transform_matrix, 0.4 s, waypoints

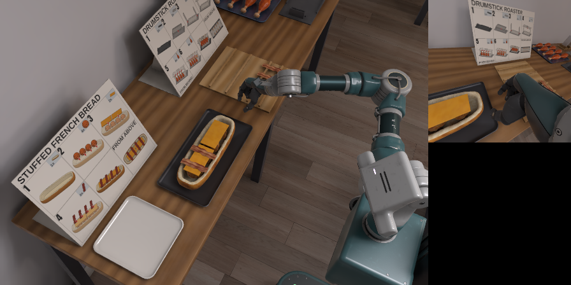R 554 -347 117, 26 31 -91, 75 -67 -1, 22, tips 15 20 124, 15 72 125, 6 43 74, -10 41 66, -21 40 60. Base. Camera 227 545 1212, 25 -52 -82, -88 -47 3
matrix: 0.611 0.746 0.264 0.554 0.680 -0.666 0.308 -0.347 0.406 -0.009 -0.914 0.117; gripper: 0.022; thumb: 0.015 0.020 0.124; index: 0.015 0.072 0.125; middle: 0.006 0.043 0.074; ring: -0.010 0.041 0.066; little: -0.021 0.040 0.060
base: 0.000 0.000 0.000

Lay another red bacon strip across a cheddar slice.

matrix: 0.747 0.515 0.420 0.537 0.446 -0.857 0.257 -0.441 0.493 -0.005 -0.870 0.117; gripper: 0.017; thumb: 0.015 0.026 0.123; index: 0.015 0.067 0.124; middle: 0.007 0.043 0.074; ring: -0.010 0.040 0.065; little: -0.021 0.039 0.060
